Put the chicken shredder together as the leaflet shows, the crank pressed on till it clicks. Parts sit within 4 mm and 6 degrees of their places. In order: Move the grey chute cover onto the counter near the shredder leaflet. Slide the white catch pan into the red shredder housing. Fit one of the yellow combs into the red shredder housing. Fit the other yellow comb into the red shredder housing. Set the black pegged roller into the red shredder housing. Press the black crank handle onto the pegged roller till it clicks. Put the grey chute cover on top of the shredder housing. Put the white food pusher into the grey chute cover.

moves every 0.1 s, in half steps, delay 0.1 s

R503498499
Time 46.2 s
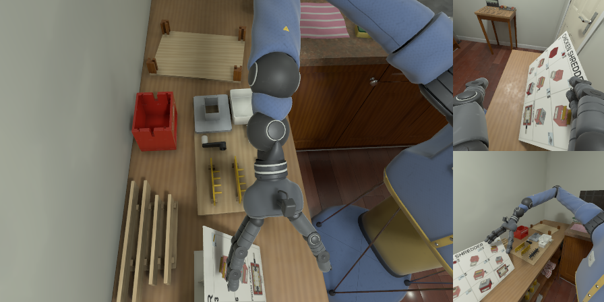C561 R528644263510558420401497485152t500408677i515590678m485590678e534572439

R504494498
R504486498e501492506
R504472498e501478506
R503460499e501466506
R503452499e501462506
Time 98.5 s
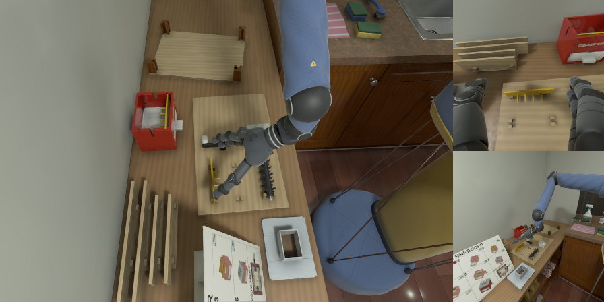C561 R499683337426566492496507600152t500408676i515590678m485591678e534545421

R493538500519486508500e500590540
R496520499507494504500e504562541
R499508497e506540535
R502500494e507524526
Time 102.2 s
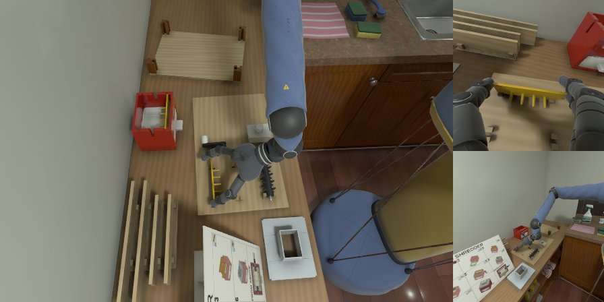C561 R493698336424564492484493599136t500420678i515571681m485585678e533576432

R507400514498498499500t500520503i500492501m500477504
R498392539497498498500t500526504i500488502m500475505
R484398568495496497500t500527504i500488502m500472505e560428628
R465414590t500528502i500490500m500468504
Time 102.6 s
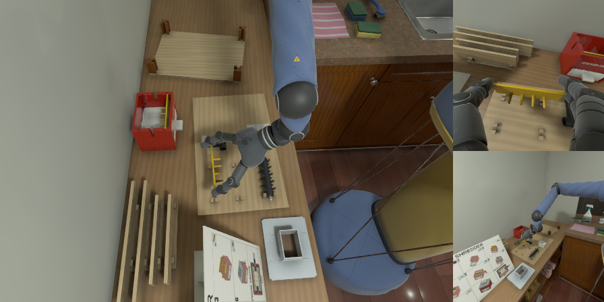C561 R494680340424565490483495598132t500420677i515566682m485584678e537564441

R447430599t500526501m500466504
R431450598502502501500t500523502i500498499m500467505
R418458592503506502500t500517502i500504500m500471506e559488585
R407466583503508502500t500510501i500510499m500476505e542490556
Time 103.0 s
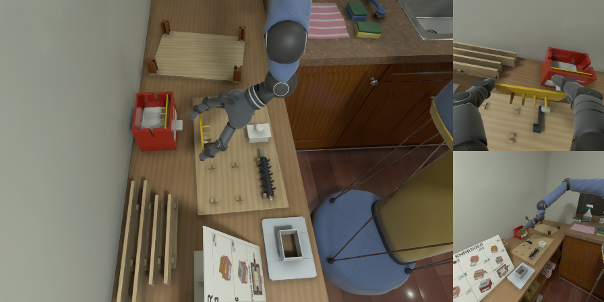C561 R483665359425565489482496598125t500424678i515556682m485587676e552556468

R400470576503508502500t500505501i500513499m500480505e530494539
R393478571503506502500t500503500i500512498m500483504
R388484565503504502500t500503501i500510498m500487503
R386492557t500504501m500489502
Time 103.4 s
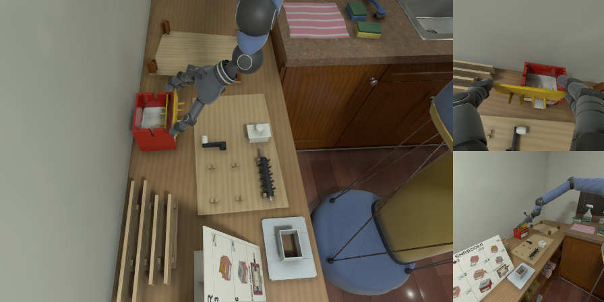C561 R462660376424565495488493599135t500420676i515569681m485584677e559553476

R387498548t500506502m500489503e495512497
R403512534499500502500t500510502i500499500m500487503e485514486
R426522521t500515503i500494501m500484504e482524483
R461528508t500519503i500491501m500479504e486528488
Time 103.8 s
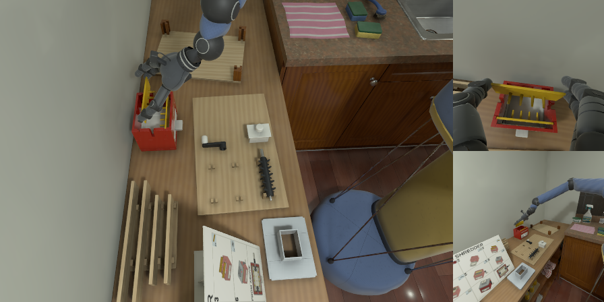C561 R439660387424565496489493599138t500418676i515574679m485583677e558555476

R489526502t500520503i500491501m500478504
R502516497t500520503i500493501m500476504
R505506496t500518502i500497500m500478504
R503500495t500515502i500501500m500479504
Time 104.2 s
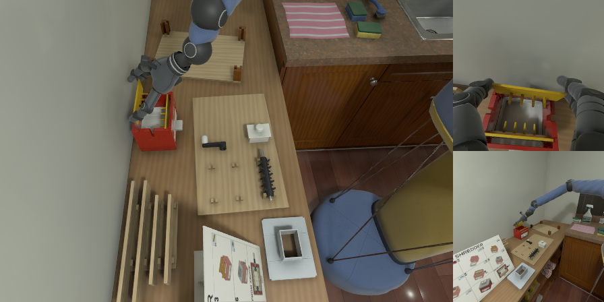C561 R433666389423564496489493599131t500421677i515564681m485584677e556559474

Rt500511502i500505499m500481504
Rt500507501i500507499m500483504
Rt500505501i500508499m500486503
Rt500504501i500507499m500488503
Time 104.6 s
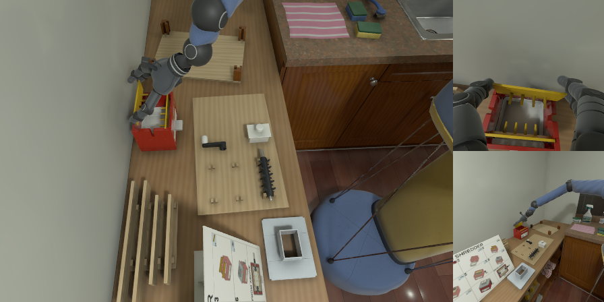C561 R433666388423564496489493599133t500420676i515567680m485585677e556559474

Rt500504501i500506499m500490502
Rt500506502i500503500m500490503
R502500494t500509502i500499500m500486503
R501504491498498499500t500514503i500495501m500484504
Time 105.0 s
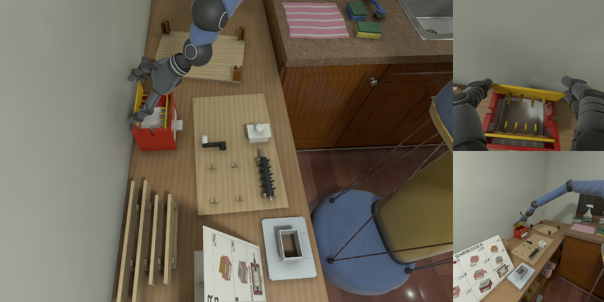C561 R433666388423564496489493599139t500418676i515575679m485583677e556559474

R499504490498496499500t500519503i500490501m500479504
R500504493t500519503i500491501m500478504
R501506496
R501506498t500516502i500499500m500480504
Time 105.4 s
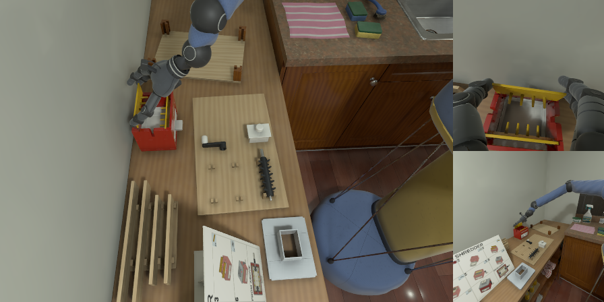C561 R433668387424564494487494599133t500420676i515566680m485584677e555560473

R501506498t500512502i500503500m500481504
R504506498t500509502i500505500m500483504
R504508498t500506501i500507499m500485504
R503508499t500505501i500506499m500487503
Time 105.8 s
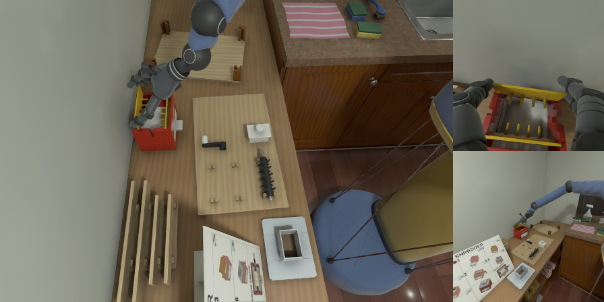C561 R433670387424564494487494599133t500420676i515567680m485585676e555561473

R503508499t500504501i500505499m500488503
R504508498t500505501
R504508498t500508502i500499500m500485504
R502508497t500511502i500496500m500482504
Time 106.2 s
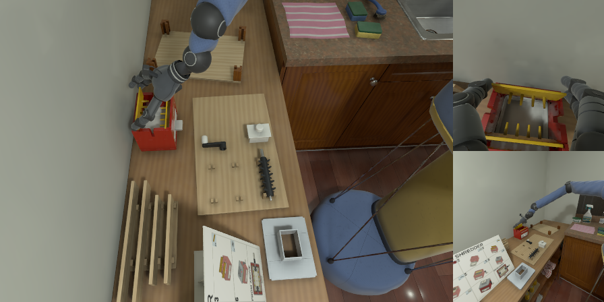C561 R433673387424564494487494599138t500419676i515573679m485584677e555562473

R502508497t500514503i500494501m500480504
R502508497t500515503
R504506498t500514503m500482504
R504506498t500512502
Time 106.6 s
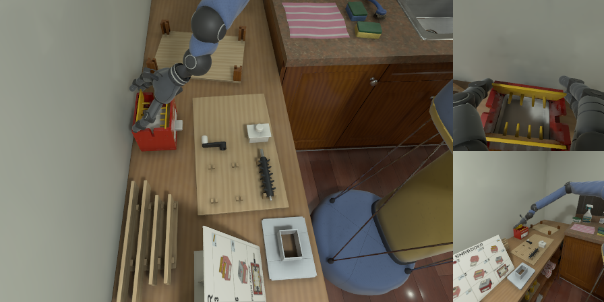C561 R433675387424564494487494599134t500420676i515568680m485584677e554564472

R503506499
R501506498t500510502i500502500m500482504
Rt500509502m500483504
Rt500508502i500503500m500484504
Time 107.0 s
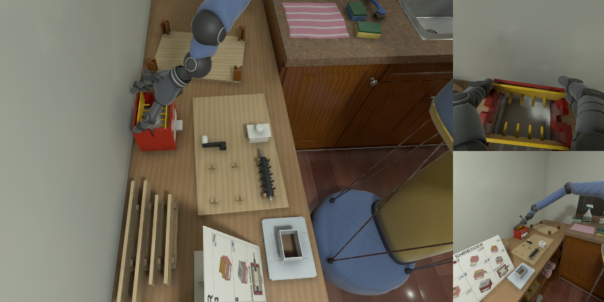C561 R433677387424564494487494599134t500420676i515568680m485584677e554565472

R504496498t500507501i500503499m500486503
Rt500508502m500484504
Rt500504501i500500499m500492502
Rt500501500i500498501m500500501
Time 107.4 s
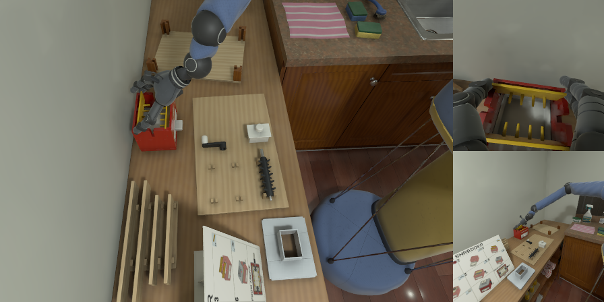C561 R433677387424564494487494599136t500419676i515571680m485584677e554565472

Rt500499500i500500501m500502500
Rt500497500i500502501m500502500
Rt500496500i500504500m500503500
R503496499t500492500i500511500m500506500
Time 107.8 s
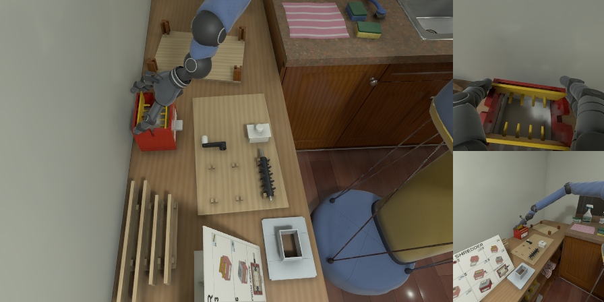C561 R433677387424564494487494599139t500418676i515571680m485587676e554565472

Rt500494501i500514499m500504501
Rt500495500i500512498m500500501
Rt500498500i500507498
Rm500498501
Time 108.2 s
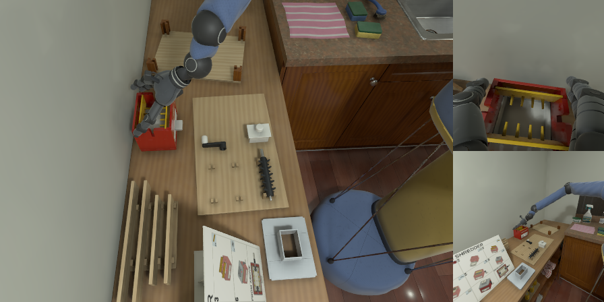C561 R433677387424564494487494599152t500410676i515585680m485592677e554565472

Rm500499501
hold
R504494498i500501500
hold
R504494498
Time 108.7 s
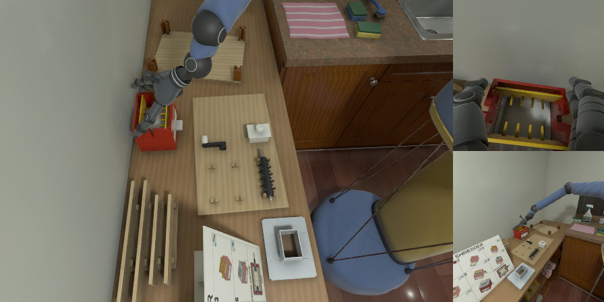C561 R433677387424564494487494599152t500408676i515589678m485590678e554565472

R506494499
R510484499
R522470500
R529460500
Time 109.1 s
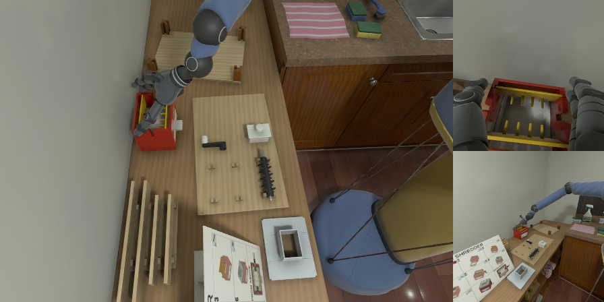C561 R434676387424564494487494599152t500408676i515589678m485590678e554564473

R529458500e513478513
R520468499
R511482498
hold
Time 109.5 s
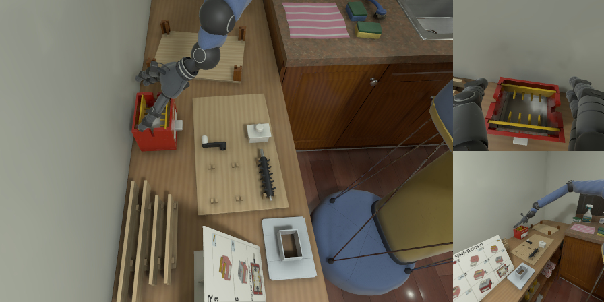C561 R439669387423564494487494599152t500408676i515589678m485590678e557560476

hold
hold
R503496499
hold
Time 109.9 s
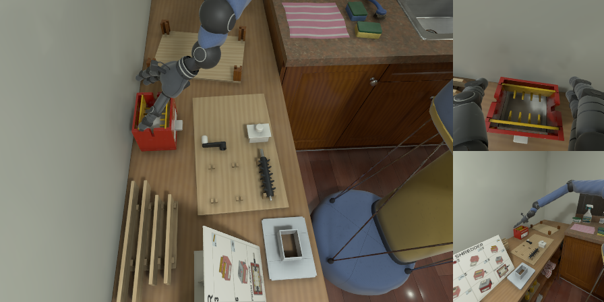C561 R439669387424564494487494599152t500408676i515589678m485590678e557560476

R508488498t500510501i500492500m500492500
R517474499499502497500t500513501i500488500m500488500
R538456496494506494500t500512500i500489500m500489500
R562438490487514491500t500508499i500490499m500490499
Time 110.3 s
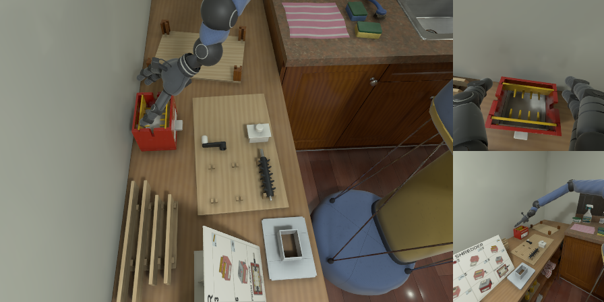C561 R441666387424565494488495599138t500419677i515579679m485580679e558559477

R584436478482520488500t500506499i500490499m500489499
R604450463477528487500t500505500i500490500m500489500e508474503
R613472448471532490500t500506500i500488500m500488500e499484494
R616492437466534494500t500507500i500488500m500488500e491500489
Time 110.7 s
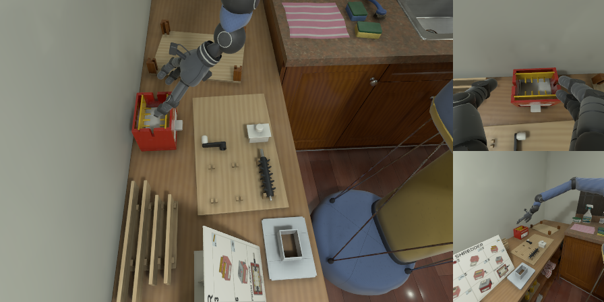C561 R460655382428570495503511599117t500427677i515567678m485567678e562553481

R613508433461536498500t500508500i500488500m500488500e488516490
R612518428453536503500t500508500i500488500m500488500e483528486
R608526423451536499500t500509500i500488500m500488500
R600530417449536490500t500509500i500488500m500488500
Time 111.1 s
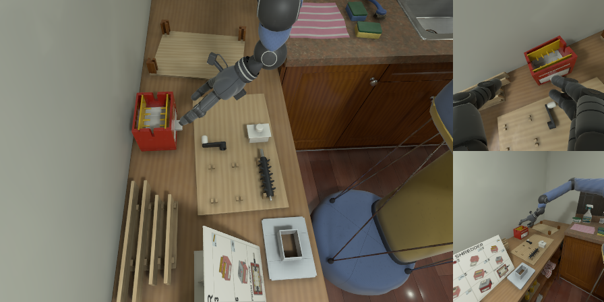C561 R483657369427568491527540587093t500437677i515552678m485552678e560555478

R589534412454538475500t500509500i500489500m500490500
R577534412463538459500t500509500i500495500m500495500e445512423
R572534420474540449500t500510500i500496500m500496500
R576532435481542445500t500512500
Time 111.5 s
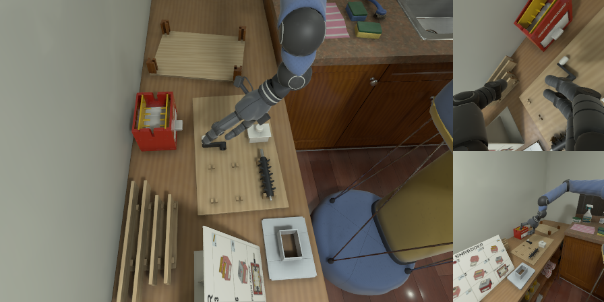C561 R500665351439578487558555561071t500448677i515541678m485541678e550559466

R585532448488542442500t500502500i500496500m500497500
R593532461494542441500t500510498i500490498m500490498e469486434
R598538471500542442500t500502500i500499500m500499500e472480436
R601546481504540447500t500512498i500495499m500494499e476478439
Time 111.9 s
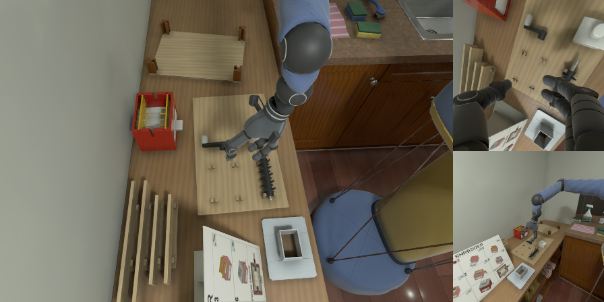C561 R518673342471595494589529534054t500458676i515534677m485535677e542557450

R590556487505534456500t500500501i500505501m500505501e479506455
R567562493505526467500e484530470
R540558498502518479500
R517544499502510489500
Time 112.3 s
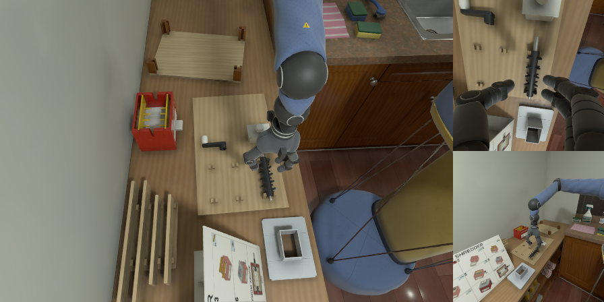C561 R535686340497600500599503512055t500460677i515538678m485538678e537557439

R507524500i500501500
R504512498
R502504497
hold
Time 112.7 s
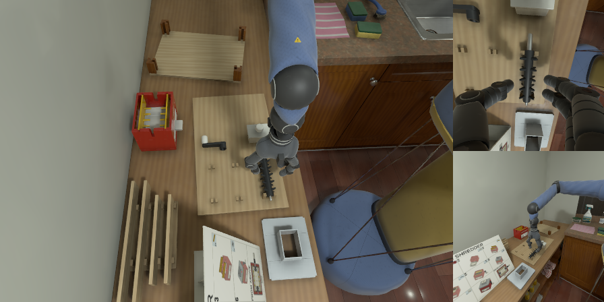C561 R537691340500600501600500510057t500460677i515539678m485539678e536562438

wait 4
R501498498
hold
hold
hold
R502502501497500501500t500505500i500495500m500495500
R501508503
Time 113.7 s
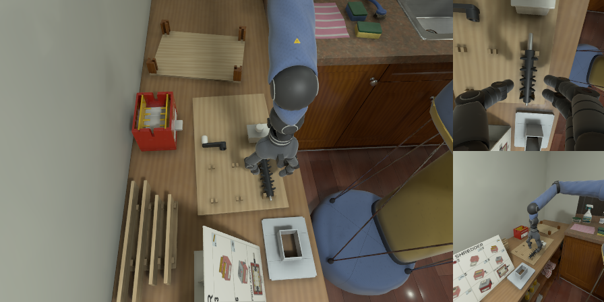C561 R536691340500600501600500510057t500460677i515539678m485539678e536563438

R499516504t500505500i500495500m500495500
R502524501t500506500i500495500m500495500
R503530499t500506500i500495500m500495500
R504532498t500506500i500495500m500495500
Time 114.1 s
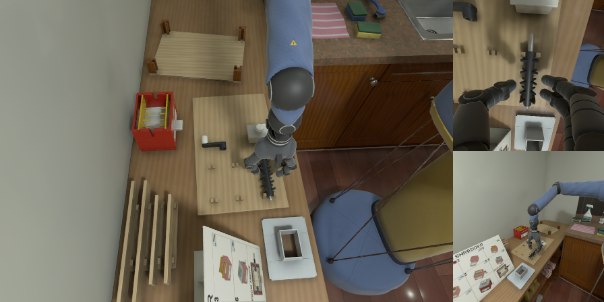C561 R536695341500600499600500510045t500466677i515533678m485533678e536565439

R501526498t500506500i500495500m500495500
R503520499t500506500i500495500m500495500
R503510499t500506500i500495500m500495500
R503504499t500506500i500495500m500495500
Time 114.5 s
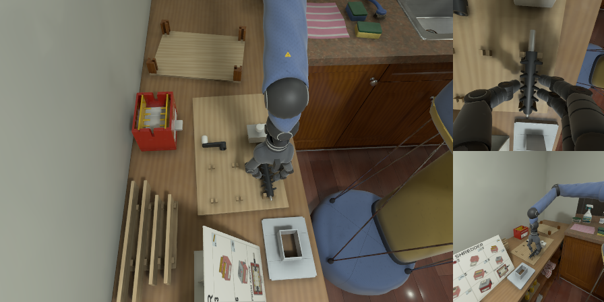C561 R536701341500600499600500510031t500473677i515527678m485527678e536570439

R501500498t500506500i500495500m500495500
Rt500506500i500495500m500495500
Rt500501500i500499500m500495500
Rt500502499i500498499m500499499
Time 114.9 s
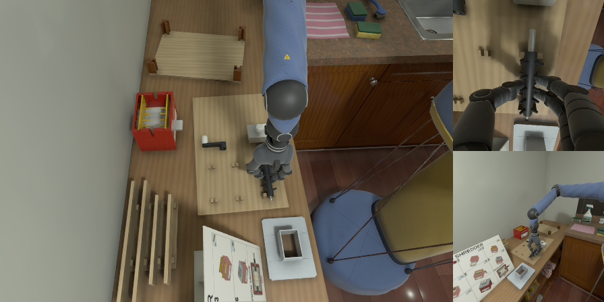C561 R536702341500600499600500510020t500480677i515523679m485522678e535571439

Rt500510496i500492497m500493497
Rt500520492i500485495m500487495
Rt500525488i500481493m500482493
Rt500523489
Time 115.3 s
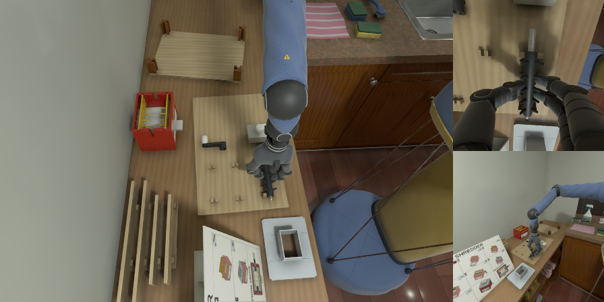C561 R536702341500600499600500510017t500482676i515521678m485521678e535571439

Rm500482493
Ri500482493
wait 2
R504476498e502484504
R501454498e504466508
R485426497498500503500e510450514
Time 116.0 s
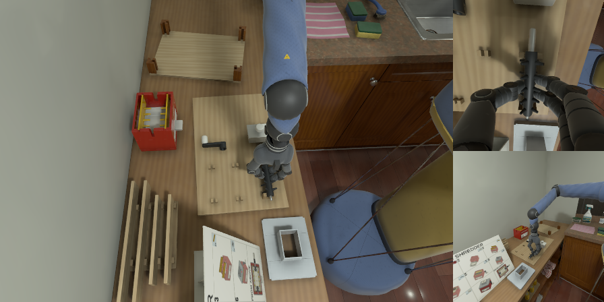C561 R536701341500600499600500509016t500483676i515521678m485520677e536569439

R466410501497500508500
R432412505496500517500
R403428513493500524500
R387444526492500531500e529476555
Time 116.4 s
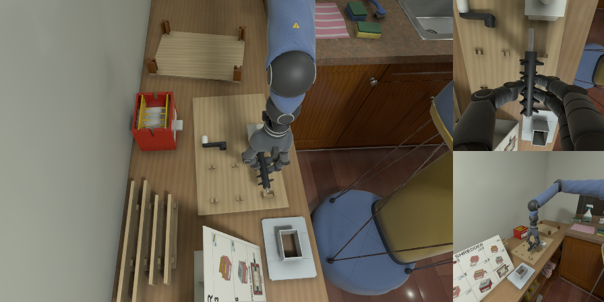C561 R528684342494600497599507509015t500483676i515521678m485520677e538558443

R385454540491502535500e534484565
R394458559495502537500e538492573
R405460576498502532500e544496579
R405462583501502520500e540496567
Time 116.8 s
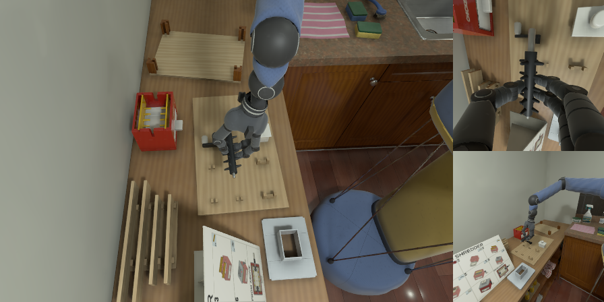C561 R504674350471596492595529508015t500483676i515520678m485520677e545554455

R400468580504502508500e530496549
R391472574507502493500e512492518
R387478569508502481500e495494489
R381478565507502471500e479492462
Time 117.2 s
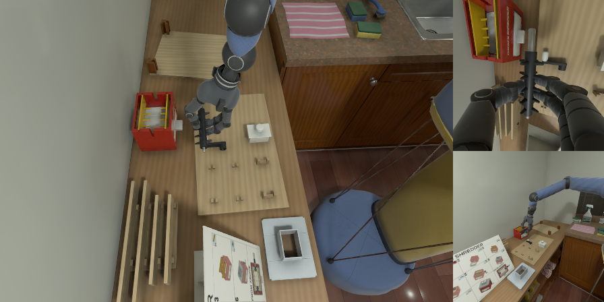C561 R483668367466594495594534508015t500483676i515520678m485520677e551552465

R383482562506502466500e464484431
R391486557504502469500e456480411
R399490551503502473500e453486400
R413504545503502481500e456510407
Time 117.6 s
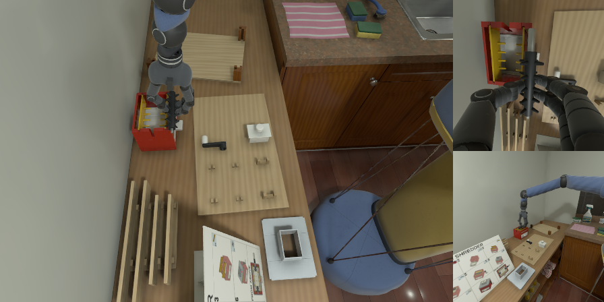C561 R459666380489599498599511507015t500483676i515520678m485520677e545548453

R426520535502500489500e460528419
R453530524503500495500e473538446
R481528511e483542475
R501522503e491534492
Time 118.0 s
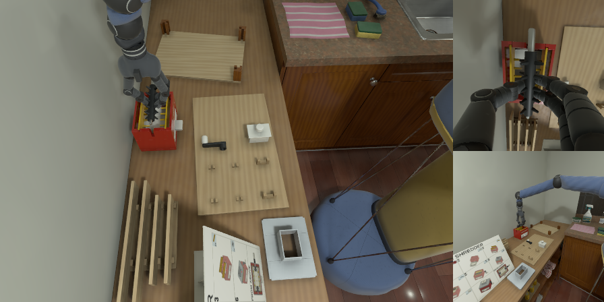C561 R443669388500600499600500507015t500483676i515520678m485520677e537551437

R506510499
R505502496
hold
hold
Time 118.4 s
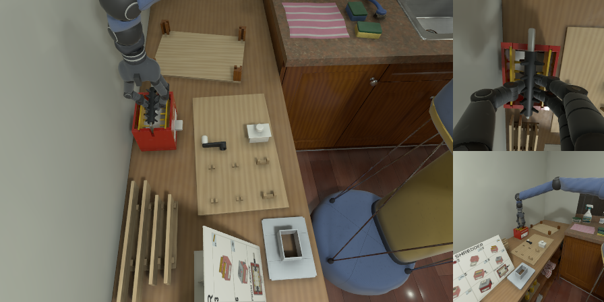C561 R443673389500600500600500507015t500483676i515520678m485520677e537554437

hold
hold
R500498500497502501500
R499502502494504501500
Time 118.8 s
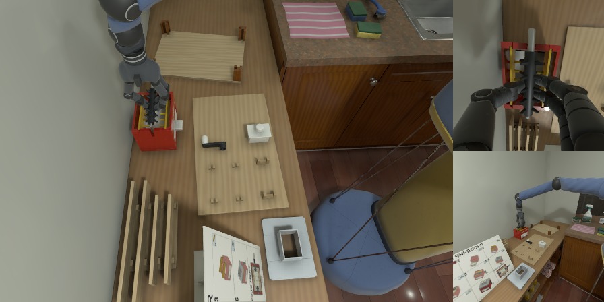C561 R443673389500600500600500507015t500483676i515520678m485520677e537554437

R501506503496504499500
R502506501
R502506497
R502506497
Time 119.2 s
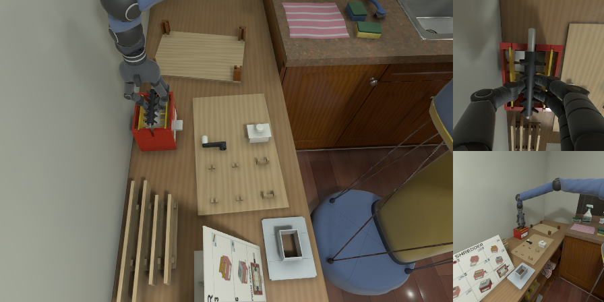C561 R442675389500600497600500505015t500483676i515520678m485520677e537556438

R504508498
R503508499
R503508499
R504506498
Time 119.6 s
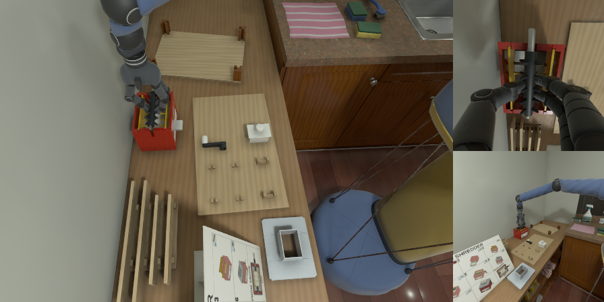C561 R442678389500600497600500505015t500483676i515520678m485520677e537557438

R504506498
R504506498
R504506498
R504506498
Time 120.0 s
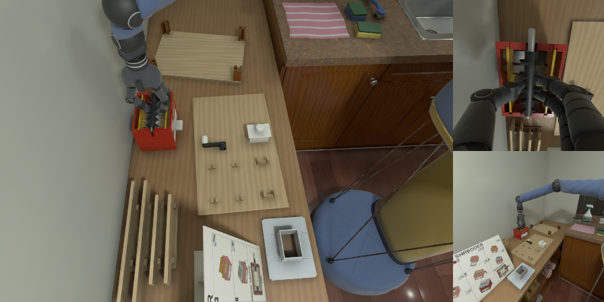C561 R442680389500600497600500505015t500483676i515520678m485520677e536559438

R501504498
Rt500522490m500481493
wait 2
R504492498t500516493i500487496m500486495
R504488498t500505498i500496499m500496499
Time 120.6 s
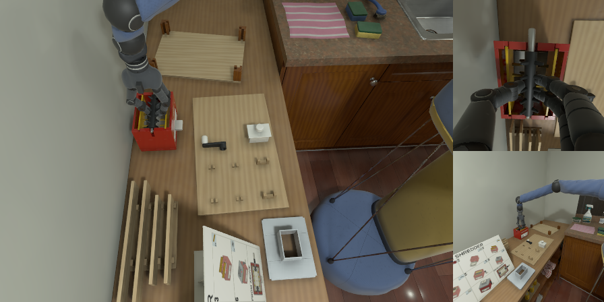C561 R442681389500600497600500505015t500483676i515520678m485520677e536560438

R503486499t500499500i500501500m500501500
R503486499t500498500i500502500m500502500
R503486499t500497500i500503500m500503500
R504486498t500495500i500504500m500504500
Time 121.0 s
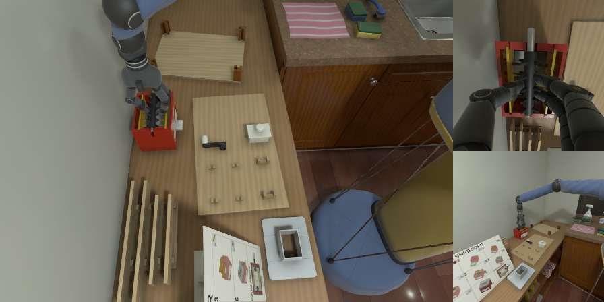C561 R442680389500600497600500505020t500480676i515522678m485523678e536559438

R504486498t500485500i500513500m500511500
R502486497t500484500i500513500m500511500
R501478498t500487499i500512499m500507500
R503468499t500497500i500501500m500501500
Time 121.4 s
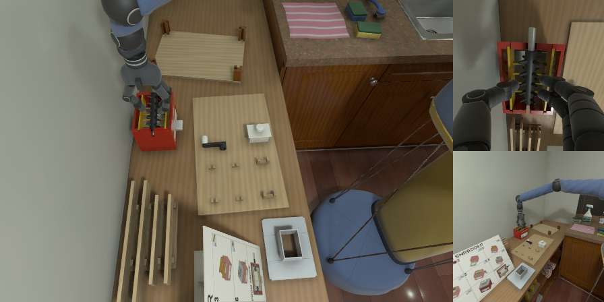C561 R442677389500600497600500505043t500467677i515533678m485532678e537558438

R503460499t500503500i500497500
R504462498i500495500
R502474497i500497500
hold
